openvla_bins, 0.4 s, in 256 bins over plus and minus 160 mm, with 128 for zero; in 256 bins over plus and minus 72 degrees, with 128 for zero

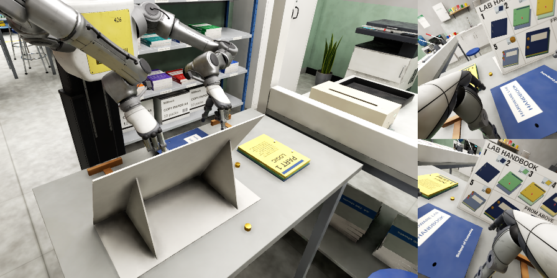R -167 28 852, 11 75 65, 60 47 -64, 71, tips 9 -10 133, 17 108 136, 7 47 81, -11 43 72. L 15 -52 990, -20 89 41, -69 -43 58, 73, tips 9 10 133, 16 -112 134, 6 -47 81, -11 -43 71. Base. Camera 565, 4 -84 -55

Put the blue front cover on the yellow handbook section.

127 140 138 128 128 128 175 128 128 128 128 128 128 128 128 128 128 128 128 128 140 137 129 128 128 180 128 128 128 128 128 128 128 128 128 128 128 128 128 128 128
